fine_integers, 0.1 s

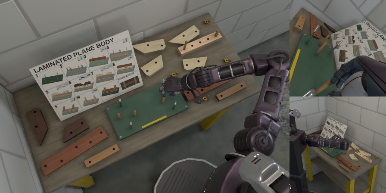R 401 -266 115, 12 6 -99, 90 42 14, 13, tips 12 27 105, 20 51 105, 5 52 105, -8 34 55, -18 32 50. Base. Camera 297 146 1177, 16 -31 -94, -87 -49 1
40108,-26632,11451,16414,25835,1746,1259,1225,2652,10457,2000,5135,10530,500,5206,10523,-848,3404,5531,-1821,3223,4982,0,0,0

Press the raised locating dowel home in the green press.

40135,-26789,9780,16435,25852,1675,1307,1218,2632,10460,2002,5268,10547,498,5212,10521,-851,3394,5531,-1798,3227,4990,-3,-4,-1
